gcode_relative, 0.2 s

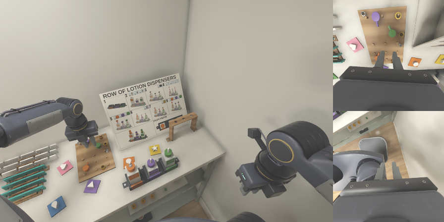R 169 -270 240, 0 0 -100, 0 -100 0, 20. L 506 255 106, 0 0 -100, 14 -99 0, 22. Base. Camera 52 -14 697, 71 -13 -69, -17 -98 0

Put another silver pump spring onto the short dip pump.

T1 G91 G1 X0.4 Y0.3 Z0.0
T2 G91 G1 X27.1 Y30.3 Z-16.9 A-0.4 B0.4 C4.1 S22.3
